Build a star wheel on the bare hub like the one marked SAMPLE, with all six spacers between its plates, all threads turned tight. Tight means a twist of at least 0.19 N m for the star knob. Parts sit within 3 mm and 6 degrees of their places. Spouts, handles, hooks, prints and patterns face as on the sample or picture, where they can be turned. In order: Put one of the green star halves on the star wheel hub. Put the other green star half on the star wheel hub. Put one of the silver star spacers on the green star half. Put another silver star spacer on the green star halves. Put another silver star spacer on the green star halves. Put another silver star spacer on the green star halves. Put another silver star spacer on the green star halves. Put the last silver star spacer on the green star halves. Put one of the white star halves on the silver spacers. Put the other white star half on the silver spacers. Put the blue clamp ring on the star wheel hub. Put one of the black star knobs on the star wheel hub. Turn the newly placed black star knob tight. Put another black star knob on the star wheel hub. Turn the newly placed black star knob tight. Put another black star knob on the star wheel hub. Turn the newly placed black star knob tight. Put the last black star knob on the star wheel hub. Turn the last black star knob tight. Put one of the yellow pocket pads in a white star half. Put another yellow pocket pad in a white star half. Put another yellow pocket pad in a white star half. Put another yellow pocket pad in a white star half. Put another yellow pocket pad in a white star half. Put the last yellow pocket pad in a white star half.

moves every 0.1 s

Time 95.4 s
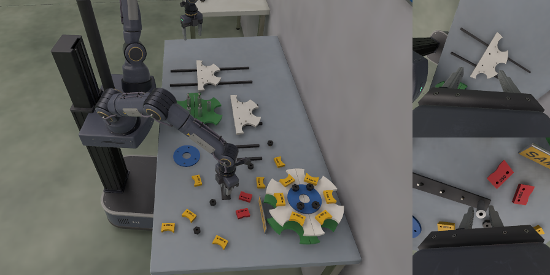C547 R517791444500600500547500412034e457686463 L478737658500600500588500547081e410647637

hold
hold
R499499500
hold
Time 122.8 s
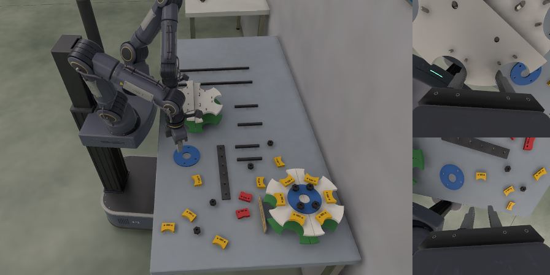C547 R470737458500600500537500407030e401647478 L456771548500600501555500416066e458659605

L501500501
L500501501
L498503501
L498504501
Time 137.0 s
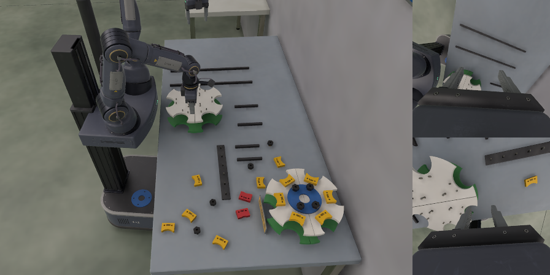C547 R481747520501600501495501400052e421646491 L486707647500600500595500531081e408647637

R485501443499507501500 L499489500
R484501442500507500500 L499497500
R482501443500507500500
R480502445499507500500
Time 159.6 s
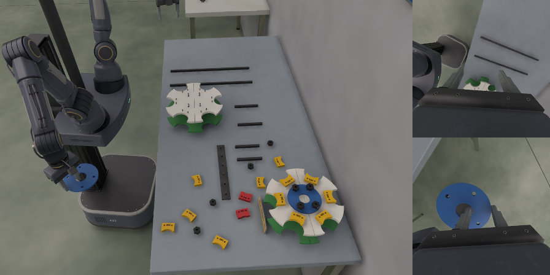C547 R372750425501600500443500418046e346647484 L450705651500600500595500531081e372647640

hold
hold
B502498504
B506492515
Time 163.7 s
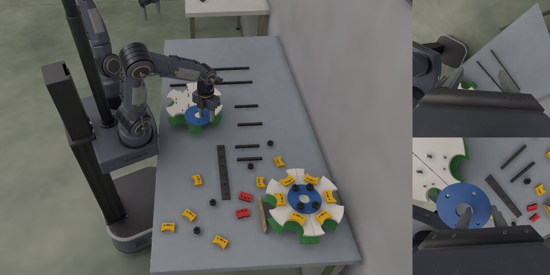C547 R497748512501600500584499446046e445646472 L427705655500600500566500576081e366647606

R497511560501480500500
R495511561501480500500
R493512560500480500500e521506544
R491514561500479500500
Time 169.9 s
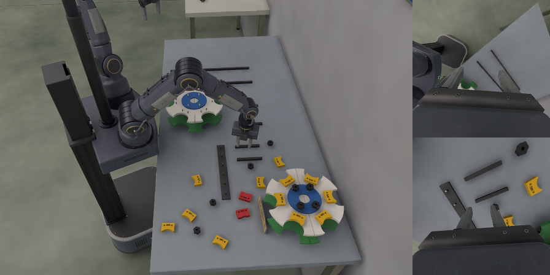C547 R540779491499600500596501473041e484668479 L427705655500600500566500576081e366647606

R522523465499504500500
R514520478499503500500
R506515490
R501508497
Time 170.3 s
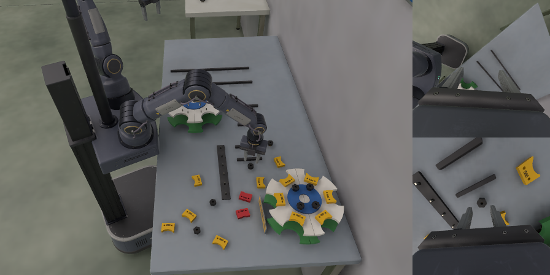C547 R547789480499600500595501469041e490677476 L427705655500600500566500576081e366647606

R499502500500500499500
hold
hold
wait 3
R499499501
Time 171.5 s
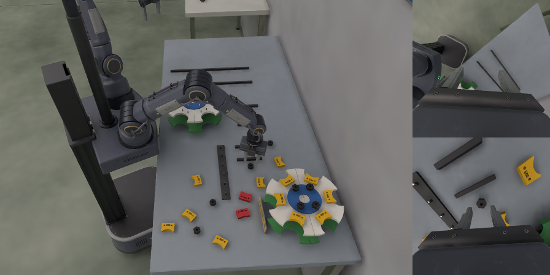C547 R547789481499600500594501467041e490677476 L427705655500600500566500576081e366647606

R499506500500515500500e504503509
R500510500500518500500
R500513500500519499500
R499516500500518499500
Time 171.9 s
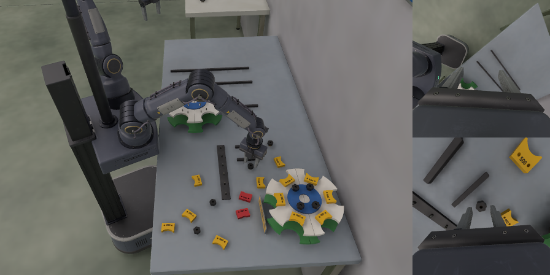C547 R547795481500600500582500443041e493679479 L427705655500600500566500576081e366646606

R499516500500515500500
R499513499500509500500
R499510500
R499506500
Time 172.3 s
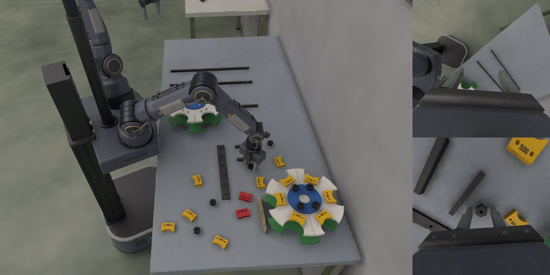C547 R547800481500600500575500434041e495682481 L427705655500600500566500576081e366646606

hold
hold
R499499500500500500473
hold
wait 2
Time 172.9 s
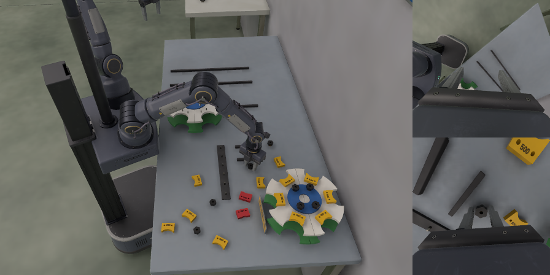C547 R547800481500600500575500434028e495683481 L427705655500600500566500576081e366646606

hold
hold
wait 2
R499489500
R498478501500498500500
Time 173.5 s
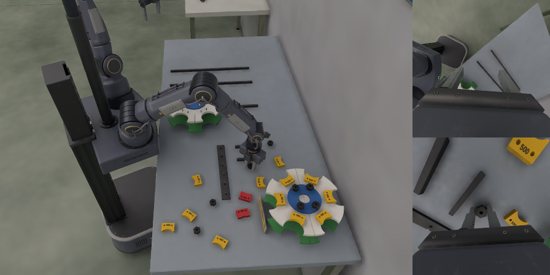C547 R547799481500600500575500434026e495682481 L427705655499600500566500576081e366646606

R493466507500490500500
R487459515500481500500
R479461525500469500500
R472468533500459500500
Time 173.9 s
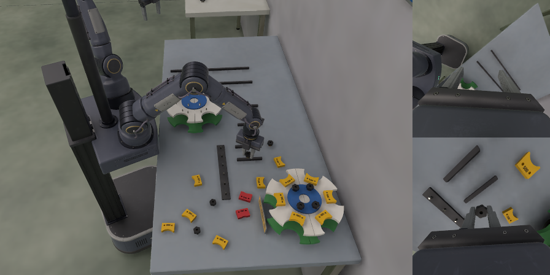C547 R542783487500600500591500458026e486670480 L427705655499600500566500576081e366646606

R469473538500453500500
R468476539500451501500
R468479539500452501500
R467480539500452500500
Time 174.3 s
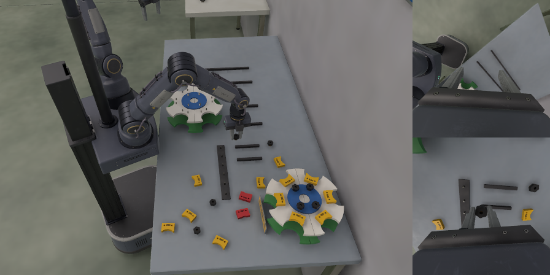C547 R528772505500600500595500530026e476661480 L427705655499600500566500576081e366646606

R467481539500451500500
R467482540500450500500
R468485540500451500500
R467486541500449500500
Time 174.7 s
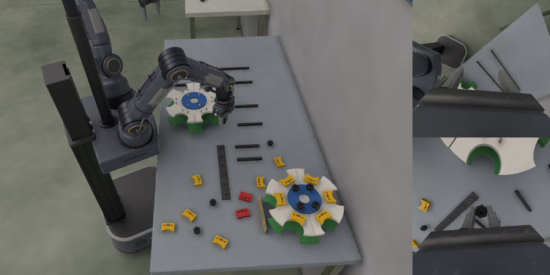C547 R514765522501600499549500587026e471657480 L427705655499600500566500576081e366646606

R466487541500448501500
R466490540500450501500
R466493541501449500500
R466496540501449500500
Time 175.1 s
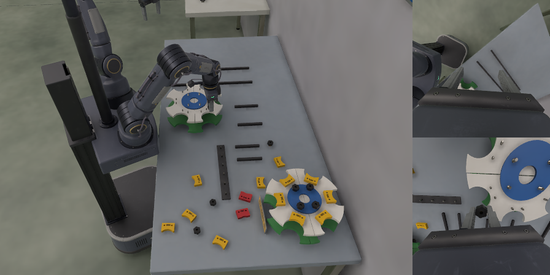C547 R500761541501600500473501596026e471656484 L427705655500600500566500576081e366646606

R469499536500454500500
R474502531500462500500e508506519
R483506520501475500500e507505515
R492510508501488500500e506505509
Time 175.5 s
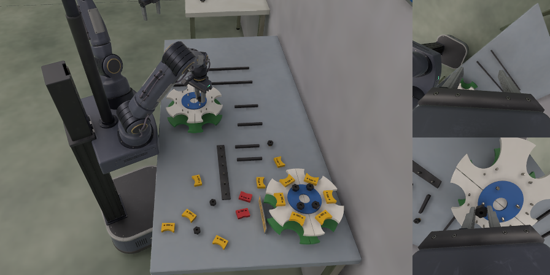C547 R489762555501600500425501566026e474659491 L427705655500600500566500576081e366646606

R497507501
hold
R500500499
R500500499
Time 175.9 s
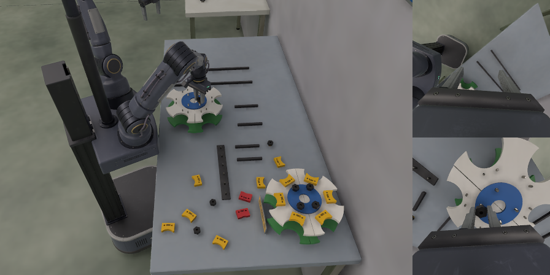C547 R488764555501600500422500563026e475659492 L427705655500600500566500576081e366647606

hold
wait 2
R500499498
hold
hold
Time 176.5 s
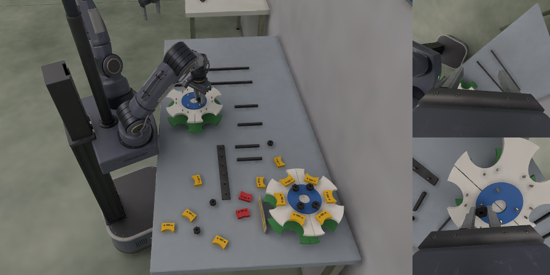C547 R489764555501600500423500563026e475659492 L427705655500600500566500576081e366647606

hold
R499501499
R499503499
R499504499500500501500
R500505499
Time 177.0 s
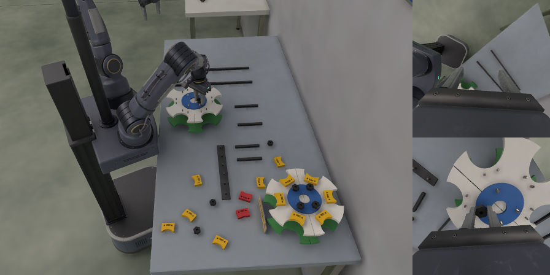C547 R489765555500600500423500563026e476660492 L427705655500600500566500576081e366647606

R500505499
R499505499
R499505499
R499505499
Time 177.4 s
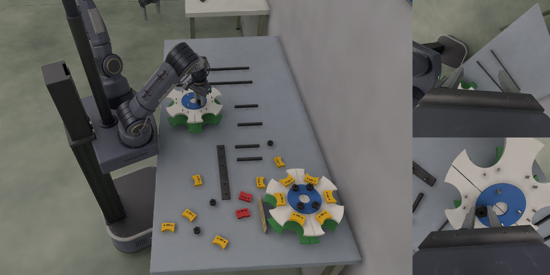C547 R489767555500600500423500563026e477661493 L427705655500600500566500576081e366647606

R499504499
R499499499
R499499499500500500500
hold
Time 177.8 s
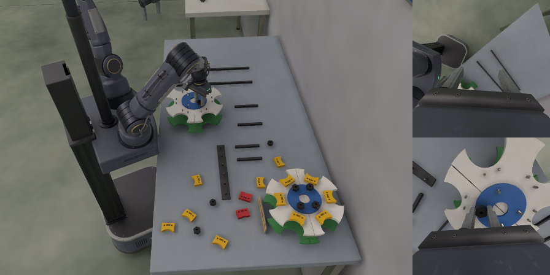C547 R489768555500600500423500563026e477661494 L427705655500600500566500576081e366647606

hold
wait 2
R499499499500524500500
R499500499500549500500
R499500499500558500500
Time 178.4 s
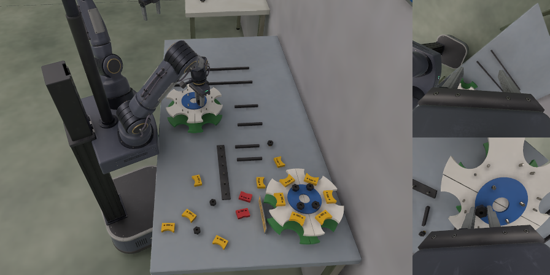C547 R489768555500600500450500586026e475660495 L427705655500600500566500576081e366647606

R499500499500559500500
R499500499500560500500
R499500500500556500500
R499500500500543501500
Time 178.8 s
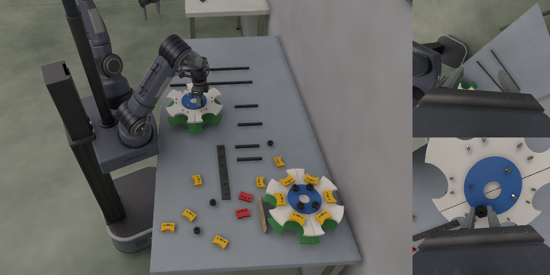C547 R489768555500600500535500594026e470656500 L427705655500600500566500576081e366647606

R499500500500527500500
R499499500500520500500
R499499500500519501500
R499499500500519500500
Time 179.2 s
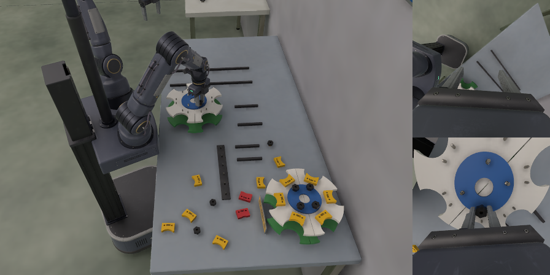C547 R489768555500600500566500575026e468655502 L427705655500600500566500576081e366647606

R499499500500522500500
R499500500501535501500
R499500500501550500500
R499500500500558500500e486495514
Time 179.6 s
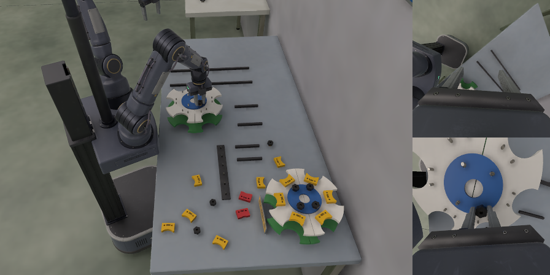C547 R489768555500600499595500530026e464654505 L427705655500600500566500576081e366647606

R500500500501558501500
R500500500501557500500
R500500500501559500500
R500500500501559500500
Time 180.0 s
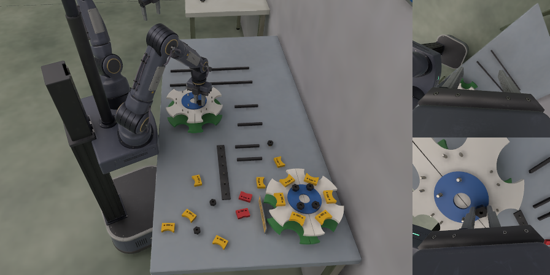C547 R489768555500600499584500446026e458652510 L427705655500600500566500576081e366647606

R500500500501559500500e483498517
R500500500501559500500
R501500500501560500500
R501500499501559500500
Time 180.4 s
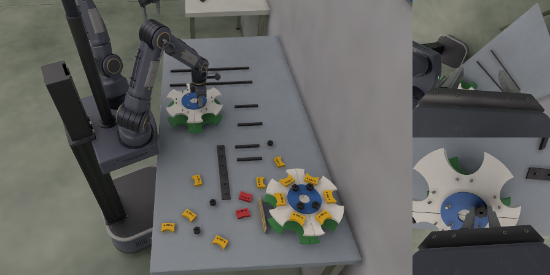C547 R489768555499600500510500400026e451651518 L427705655500600500566500576081e366647606

R501500499500558499500
R501500499500558500500
R500500499501559499500
R500500499500559499500
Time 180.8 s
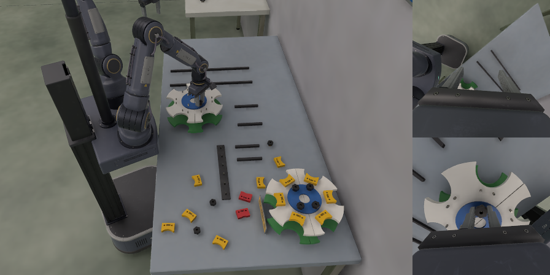C547 R489768555500600500430500429026e444652525 L427705655500600500566500576081e366647606

R500500498500557500500
R500500498500542499500
R500500498500527499500
R500500498500521499500
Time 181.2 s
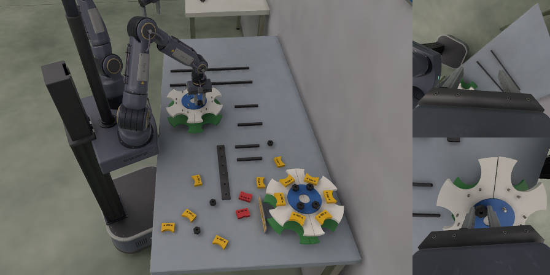C547 R489768555500600500401500487026e438654532 L427705655500600500566500576081e366647606

R500500498500519499500
R500500498500519499500
R500500498500522500510
R500500498500535500500
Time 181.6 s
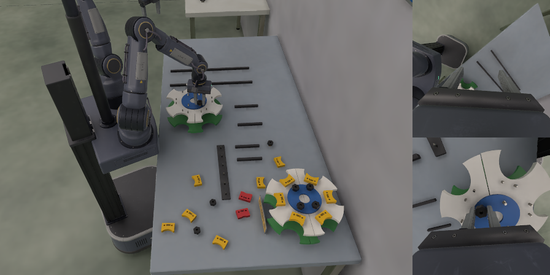C547 R489768555499600500402499518026e435656535 L427705655500600500566500576081e366647606

R500500498500545499500
R499500498500533500500
R499500499500512500500
hold
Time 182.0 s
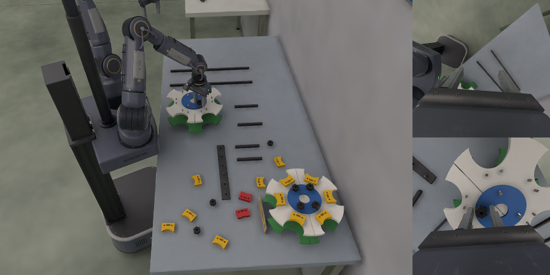C547 R489768555500600500420500559036e431659540 L427705655500600500566500576081e366647606

hold
hold
hold
R499499499500475500500
R499499499500450500500
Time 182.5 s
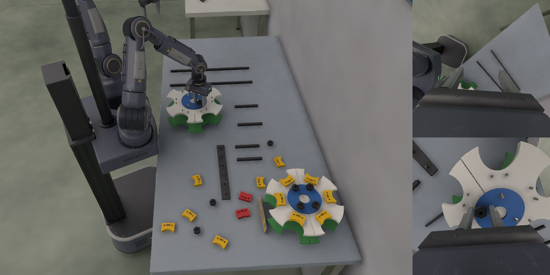C547 R489768555500600500407500537036e432658538 L427705655500600500566500576081e366647606

R500499498500442500500
R501500498500441500500
R500499499500441500500
R500499500500440500500
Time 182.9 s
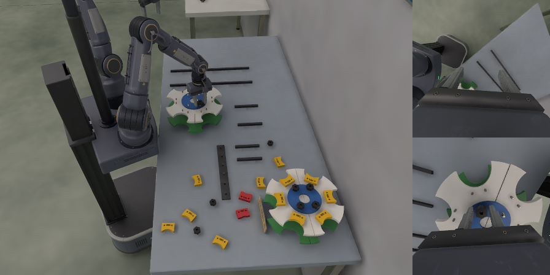C547 R489768555500600500413500450036e441653529 L427705655500600500566500576081e366647606

R500499499500442500500e517496483
R500499499500441500500
R499499499500442500500
R499500499500442500500
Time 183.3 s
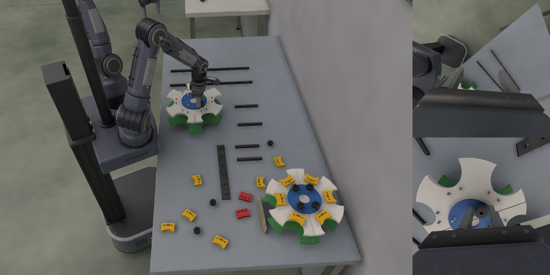C547 R489768555500600500486500401036e448652521 L427705655500600500566500576081e366647606

R500500499500442500500
R500499499500442500500
R499499500500442500500
R499499499500442500500
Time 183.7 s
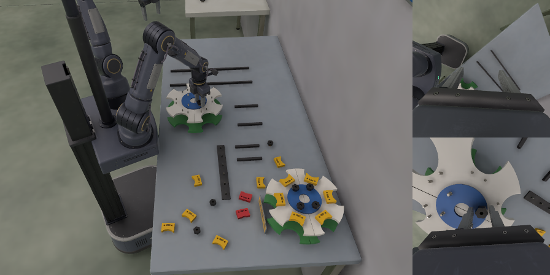C547 R489768555500600500568500427036e456652513 L427705655500600500566500576081e366647606

R499499499500441500500
R499500499500441500500
R499500499500441500500
R499499499500442500500e512504490
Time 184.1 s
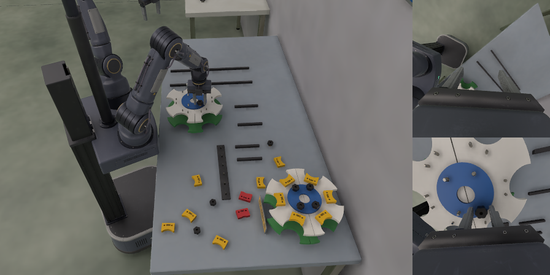C547 R489768555500600500600500507036e463653507 L427705655500600500566500576081e366647606

R499499499500441500500
R499500499500441500500
R499500498500441500500
R499500498500441500500
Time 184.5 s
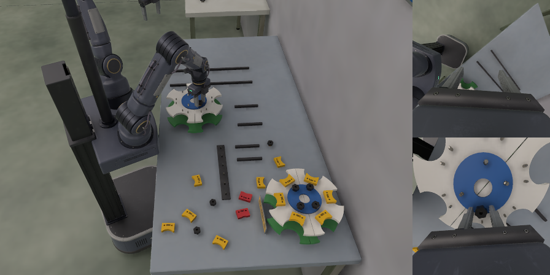C547 R489768555500600500557500582036e468655502 L427705655500600500566500576081e366647606

R499499498500440500500
R500500499500440500500
R500500499500441500500
R499499499501442500478
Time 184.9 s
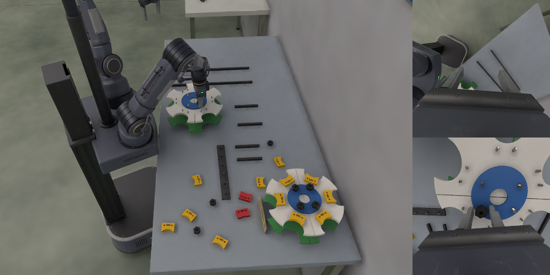C547 R489768555500600500471500596036e474659497 L427705655500600500566500576081e366647606

R499499499501440500500
R500500499500445500500
R500500499500466500500
hold
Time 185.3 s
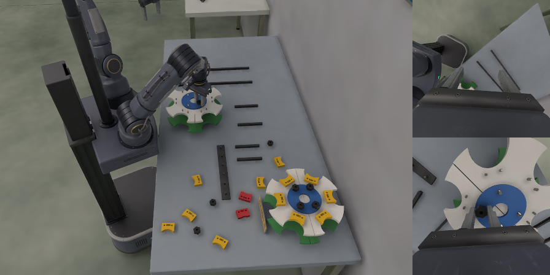C547 R489768555500600500419500559027e478662493 L427705655500600500566500576081e366647606

R499499499500498500500
hold
hold
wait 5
R498499499501525500500e492493506
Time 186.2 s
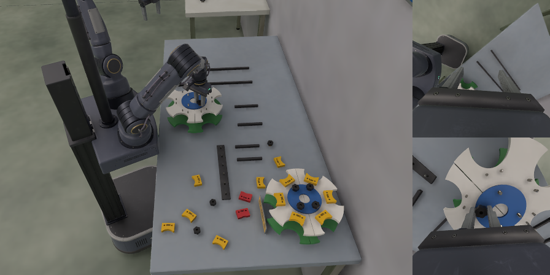C547 R489768555500600500419500559027e478662493 L427705655500600500566500576081e366647606

R498499499500550500500
R498499499500559500500
R498499499500559500500
R498499499500560500500
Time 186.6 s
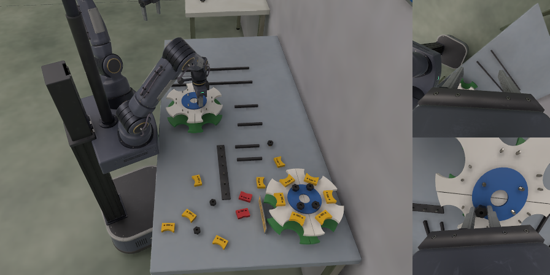C547 R489768555500600500486500599027e473658497 L427705655499600500566500576081e366646606

R498499499500561500500
R498499500500559500500
R498499500500560500500
R498499500500560500500
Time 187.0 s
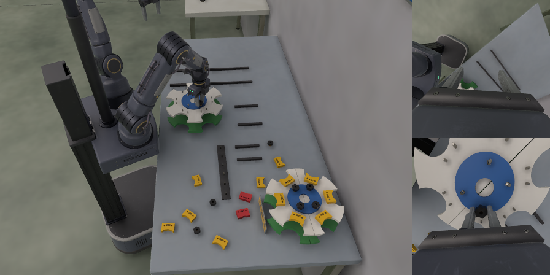C547 R489768555500600500570500572027e468655502 L427705655500600500566500576081e366646606

R498499500500559500500
R499499500500561500500
R499499500500561500500
R499499500500560500500
